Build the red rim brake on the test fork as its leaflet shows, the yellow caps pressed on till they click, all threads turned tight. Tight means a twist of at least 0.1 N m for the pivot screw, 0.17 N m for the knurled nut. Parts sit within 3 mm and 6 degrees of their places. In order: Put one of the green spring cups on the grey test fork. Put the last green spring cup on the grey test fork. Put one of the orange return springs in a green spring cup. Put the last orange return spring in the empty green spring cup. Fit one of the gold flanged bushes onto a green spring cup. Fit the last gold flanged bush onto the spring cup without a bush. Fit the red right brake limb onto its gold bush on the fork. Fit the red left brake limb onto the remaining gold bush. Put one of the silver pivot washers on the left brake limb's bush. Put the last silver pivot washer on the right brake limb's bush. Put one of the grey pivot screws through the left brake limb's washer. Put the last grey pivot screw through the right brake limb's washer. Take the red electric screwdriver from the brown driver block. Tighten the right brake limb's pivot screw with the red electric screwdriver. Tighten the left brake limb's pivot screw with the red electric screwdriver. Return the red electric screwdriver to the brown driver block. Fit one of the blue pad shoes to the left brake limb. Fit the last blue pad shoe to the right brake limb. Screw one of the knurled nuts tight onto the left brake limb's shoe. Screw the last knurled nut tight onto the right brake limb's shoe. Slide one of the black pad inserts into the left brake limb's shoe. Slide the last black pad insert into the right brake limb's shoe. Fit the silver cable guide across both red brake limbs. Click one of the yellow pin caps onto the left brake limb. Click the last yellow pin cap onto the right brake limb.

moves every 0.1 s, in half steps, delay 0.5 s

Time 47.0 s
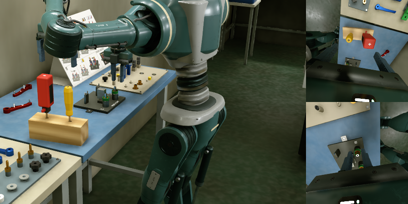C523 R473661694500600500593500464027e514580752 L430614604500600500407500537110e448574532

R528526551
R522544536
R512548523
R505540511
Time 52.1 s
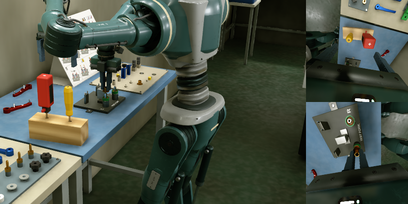C523 R462662669500600500593500463014e495584732 L430614604500600500407500537110e448573532

R500504500
R499506498
R499508498
R500510500
R500510500
R500510500
R500510500
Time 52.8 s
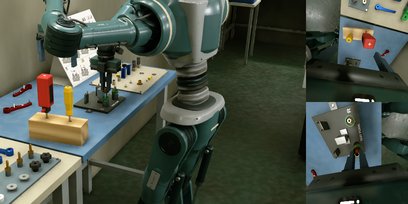C523 R462663669500600500593500463014e495584732 L430614604500600500407500537110e448573532

R500510500
R500510500
R500510500
R500510500
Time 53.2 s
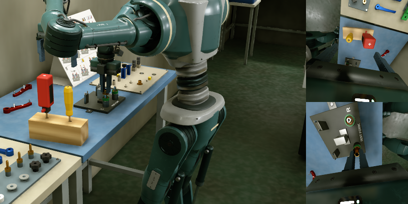C523 R462665669500600500593500463014e494585732 L430614604500600500407500537110e448573532

R500508500
hold
hold
hold
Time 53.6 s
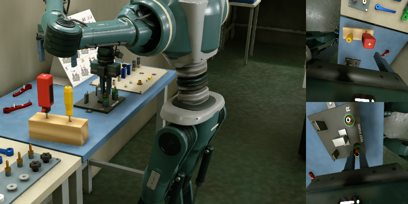C523 R462667669500600500593500463014e494587732 L430614604500600500407500537110e448573532

R500500500500500500510
R500500500500500500509
hold
hold
R500490500
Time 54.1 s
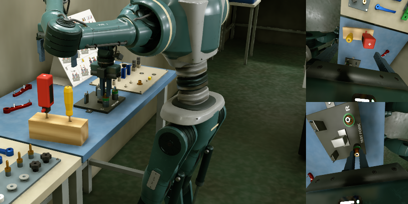C523 R462668669500600500593500463014e494587732 L430614604500600500407500537110e448573532

R501472502
R504464509e505472511
R511468521e515474524
R517480536500500500504e522478532
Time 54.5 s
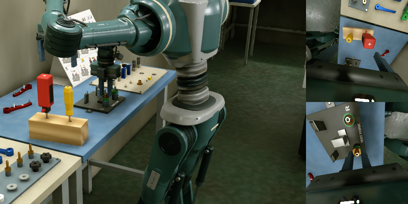C523 R462668669500600500593500463023e494587732 L430614604500600500407500537110e448573532

R523490549e534488544
R530498566e544488553
R537500582
R543500591
